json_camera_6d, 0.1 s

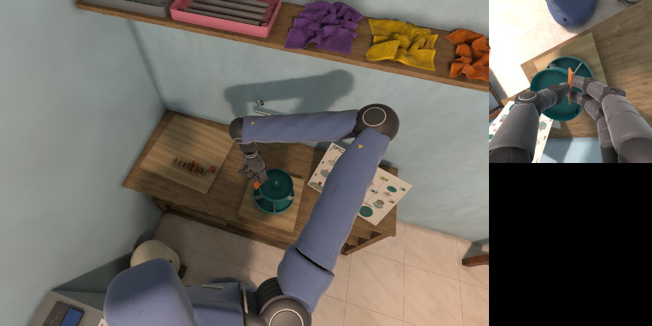R 64 76 1195, 20 63 75, -69 -45 56, 0, tips 0 -11 176, 15 10 178, -15 10 177. Base. Camera 1371, 0 -48 -88
{"arm": {"position": [0.064, 0.076, 1.195], "rotation": [-0.690, 0.636, -0.344, -0.695, -0.450, 0.561], "gripper": 0.000, "thumb": [0.000, -0.011, 0.176], "index": [0.015, 0.010, 0.178], "middle": [-0.015, 0.010, 0.177]}, "base": [0.000, 0.000, 0.000]}

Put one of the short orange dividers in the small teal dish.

{"arm": {"position": [0.098, 0.089, 1.190], "rotation": [-0.733, 0.598, -0.324, -0.643, -0.454, 0.617], "gripper": 0.000, "thumb": [0.000, 0.000, 0.171], "index": [0.015, 0.002, 0.174], "middle": [-0.015, 0.003, 0.174]}, "base": [0.000, 0.000, 0.000]}
